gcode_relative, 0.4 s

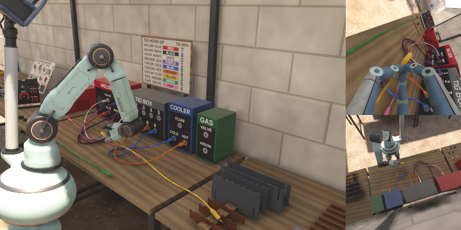R 325 55 142, 4 89 -45, 88 18 44, 2, tips 0 -9 144, 8 4 145, -9 3 144. Base. Camera -506 -1253 782, 66 67 -33, 71 -70 1

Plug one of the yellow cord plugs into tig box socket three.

G91 G1 X-11.3 Y77.7 Z10.7 A1.9 B0.0 C0.4 S0.0
M100 (thumb) 1.0 -7.1 7.0
M100 (index) 0.4 1.2 1.8
M100 (middle) -7.1 9.5 8.4
M100 (base) 0.0 -0.4 0.0
